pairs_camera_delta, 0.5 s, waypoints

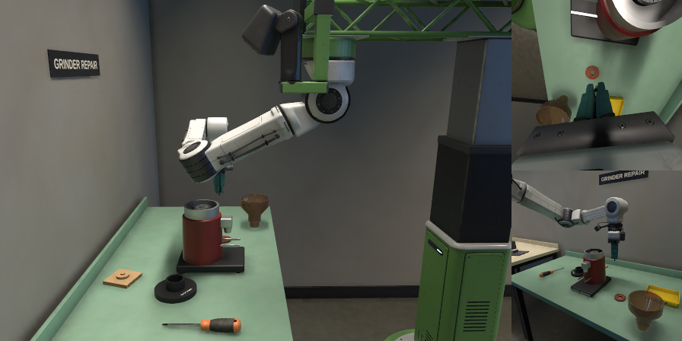R -134 68 1484, -1 97 24, -94 7 -32, 7. Base. Camera 640, 0 -97 -24

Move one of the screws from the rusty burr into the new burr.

position x=-19 y=-24 z=-67 rotation rx=+0.4 ry=-52.4 rz=-13.0 grip=-7
